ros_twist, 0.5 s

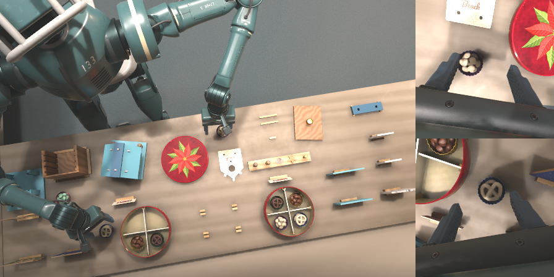R 523 -134 83, 27 11 -96, 36 -93 0, 72. L 327 360 89, 30 -8 -95, -23 -97 1, 72. Base. Camera 556 249 1182, -19 6 -98, 32 95 0

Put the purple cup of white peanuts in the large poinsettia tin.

right_twist: {linear: {x: -0.001, y: 0.000, z: 0.000}, angular: {x: 0.00, y: 0.00, z: 0.00}}
right_gripper: {position: 0.072}
left_twist: {linear: {x: -0.032, y: 0.047, z: -0.008}, angular: {x: 0.01, y: 0.01, z: 0.09}}
left_gripper: {position: 0.072}
cmd_vel: {linear: {x: 0.000, y: 0.000}, angular: {z: 0.000}}
